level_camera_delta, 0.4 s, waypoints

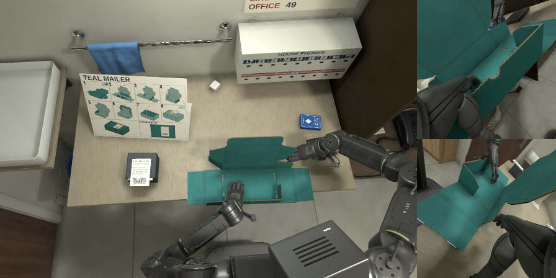R 398 1207 410, 21 98 0, -98 21 1, 81, tips 13 -32 89, 17 110 89, 3 110 91, -11 111 88, -26 105 70. L 120 1246 246, 11 99 -10, -17 -8 -98, 81, tips 14 31 89, 17 -110 90, 3 -113 89, -11 -111 88, -26 -105 70. Base. Camera 2052, -1 92 39, 100 1 0

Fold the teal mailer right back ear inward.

R487500441500513500500t500500500i500500500m500500500r500500500l500501499 L500511493492501500500t498500500i500500500m501527511l500499499 B500500500
